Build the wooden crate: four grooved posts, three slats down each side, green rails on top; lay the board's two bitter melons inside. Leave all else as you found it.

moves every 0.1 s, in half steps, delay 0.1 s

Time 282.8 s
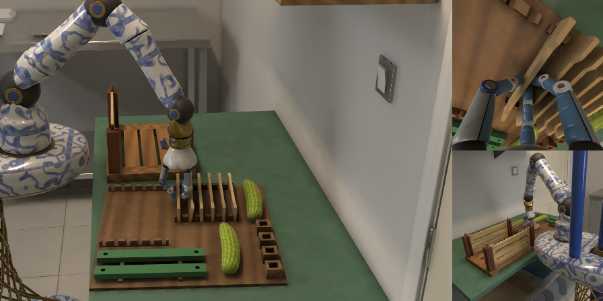C526 R475729648500600500600500507010t500484646i511506646m491506646e426605667

Rt500526485i470483476m527484477
Ri476484479m523485480
Rt500524485m523485480
R500496500
R500490500t500523486m522485481
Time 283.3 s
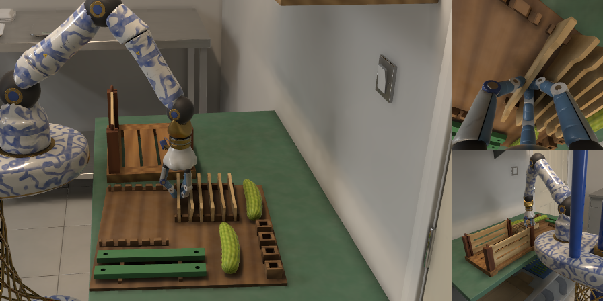C526 R475729648500600500600500507002t500487646i505505644m495505644e425605667

R500474500
R500456500i477484480
R500434500
R500414500
R498402506502502501500
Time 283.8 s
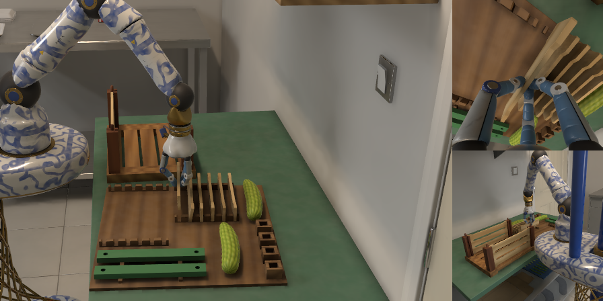C526 R475715648501600500600499507002t500487646i505505644m495505644e418598668

R497400516502506501500
R492400531500512500500
R485408548499516502500
R481424567499522502500
R476440581499528502500
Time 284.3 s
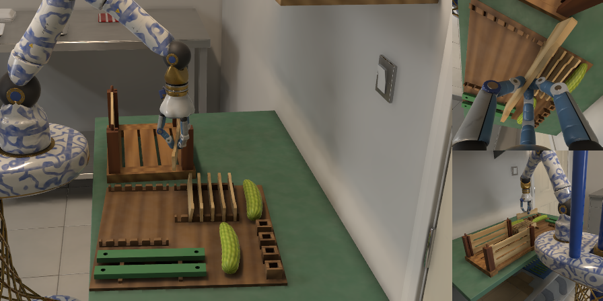C526 R472690659501600500600499495002t500487646i505505644m495505644e402588673

R473458592499532502500
R471472598499532502500
R470482602501534503500
R468488601502534501500
R469488599500534500500
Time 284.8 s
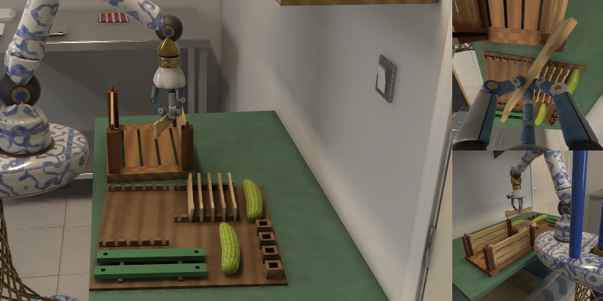C526 R464683685501600500594499465002t500487646i505505644m495505644e392584679

R470488600500536500500
R470490602502536501500
R469488604502536501500
R467488603500534500500
R470488602500534500500
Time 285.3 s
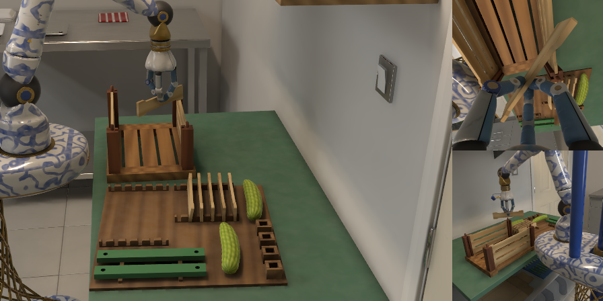C526 R456680712501600499578499437002t500487646i505505644m495505644e388584685

R470490600502534501500
R469490599502534501500
R468490601500534500500
R469488604500536500500
R470488602500536500500
